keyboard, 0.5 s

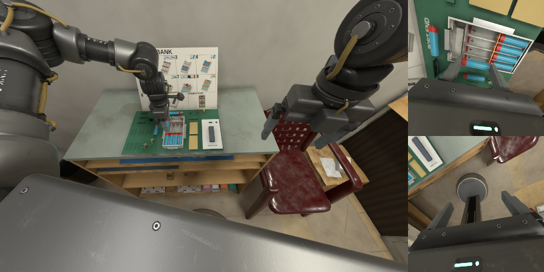R 203 259 177, 0 100 0, 98 0 -21, 110. L -174 486 423, 0 100 0, 4 0 -100, 64. Base. Camera 1430, 0 81 58, 100 0 0

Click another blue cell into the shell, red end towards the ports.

L> f7 s1 x9
